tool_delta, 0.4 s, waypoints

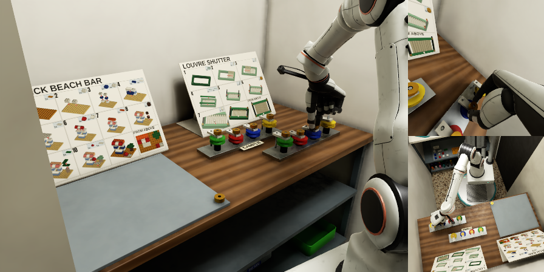R 399 434 1067, 0 100 0, 66 -1 75, 10, tips 21 44 177, 22 89 178, 9 63 99, -14 59 88, -31 58 80. Base. Camera 1330, 0 41 91, 100 1 0

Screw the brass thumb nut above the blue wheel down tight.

R500500500500500500503t488499500i511501500m500500500r500500500l500500500 B500500500
